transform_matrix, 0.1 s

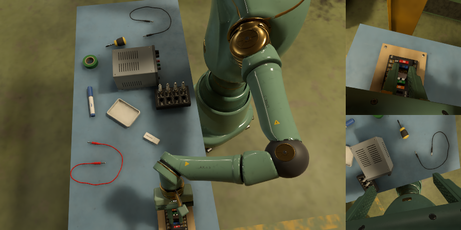R 410 -37 1192, 0 0 -100, 0 -100 0, 110. L 293 671 917, -7 59 -80, 99 10 -1, 19. Base. Camera 299 686 1759, -1 -40 -92, -100 2 0
right matrix: 1.000 -0.002 -0.001 0.410 -0.002 -1.000 0.000 -0.037 -0.001 0.000 -1.000 1.192; gripper: 0.110
left matrix: -0.079 0.995 -0.066 0.293 0.800 0.102 0.591 0.671 0.595 -0.006 -0.804 0.917; gripper: 0.019
base: 0.000 0.000 0.000

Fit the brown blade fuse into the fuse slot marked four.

left matrix: -0.078 0.995 -0.066 0.293 0.800 0.102 0.591 0.666 0.595 -0.006 -0.804 0.919; gripper: 0.017
